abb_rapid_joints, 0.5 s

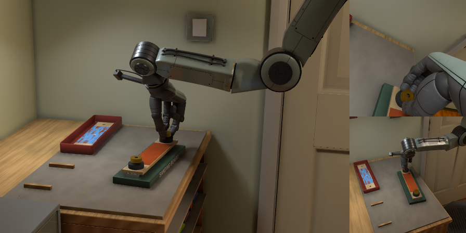R joints -19 20 78 -37 -110 103, 583 44 927, 0 -1 -100, -7 -100 1, 18, tips 10 37 147, 31 71 149, 8 78 150, -13 52 67. Torso joints 798. Camera -190 1415 1407, 46 -85 -27, -88 -48 2
MoveAbsJ [-19.0,20.0,78.4,-36.7,-110.2,103.5], vmax, fine, tool0;
g_MoveTo 18.1;
Set_thumb [10.4,37.2,147.4];
Set_index [31.0,71.1,148.7];
Set_middle [8.1,77.8,149.8];
Set_ring [-13.3,52.1,67.4];
Set_torso [798.1];

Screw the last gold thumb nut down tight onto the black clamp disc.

MoveAbsJ [-18.8,20.0,79.7,-36.5,-111.4,102.3], vmax, fine, tool0;
g_MoveTo 22.6;
Set_thumb [11.1,34.2,147.5];
Set_index [30.9,74.7,148.7];
Set_middle [8.3,80.9,149.4];
Set_ring [-13.3,52.2,67.4];
